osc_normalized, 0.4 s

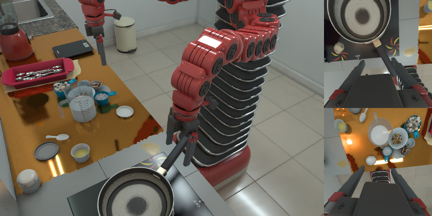R 639 -33 275, 0 1 -100, -22 -98 -1, 80. L 620 479 214, 12 0 -99, 0 -100 0, 80. Camera 907 870 799, -39 -65 -66, -85 52 0

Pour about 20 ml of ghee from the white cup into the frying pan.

[0.037, -0.123, 0.001, -0.003, -0.005, -0.053, -1.00, 0.388, -0.443, -0.012, 0.008, -0.196, 0.009, -1.00]
